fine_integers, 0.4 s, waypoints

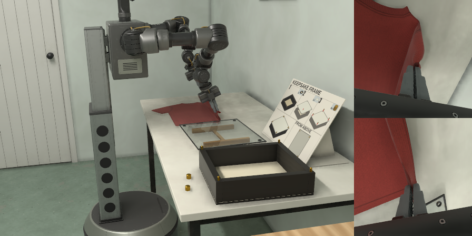R 495 -135 64, 38 -1 -93, 93 -3 38, 4. L 497 160 127, 38 -2 -93, 92 -3 38, 2. Base. Camera -115 -2042 639, 19 94 -29, 98 -21 -4
49532,-13529,6379,20410,19722,3825,391,49651,16006,12679,20365,19714,3841,207,0,0,0

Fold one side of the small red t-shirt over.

48869,-13598,5310,19704,19007,4930,287,44889,16179,10036,19693,19064,4830,295,1,0,1
